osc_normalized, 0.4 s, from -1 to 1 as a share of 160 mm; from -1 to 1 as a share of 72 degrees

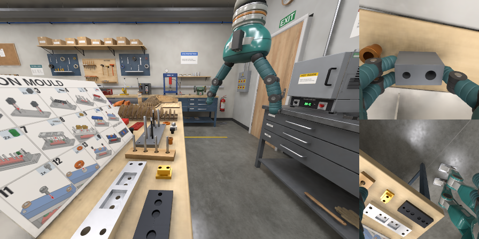R 403 -269 1056, 1 1 -100, -94 -34 -1, 126, tips 0 -75 146, 12 74 147, -12 74 147. L 602 312 891, 7 -3 -100, 96 -27 8, 50, tips 0 34 145, 12 -34 146, -12 -34 146. Base. Head -23 15. Camera 195 -36 1088, 89 -37 -26, -38 -92 0

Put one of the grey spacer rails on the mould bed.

[0.000, 0.000, 0.000, 0.000, 0.000, 0.000, -1.00, 0.000, 0.000, 0.000, 0.000, 0.000, 0.000, 0.000, 0.000, 0.000, -0.008, 0.006, 0.417, 0.000, 0.000, 0.000, 0.44, 0.000, 0.000, 0.000, 0.000, 0.000, 0.000, 0.000, 0.000, 0.000, 0.000, 0.000, 0.000, 0.000, 0.000]
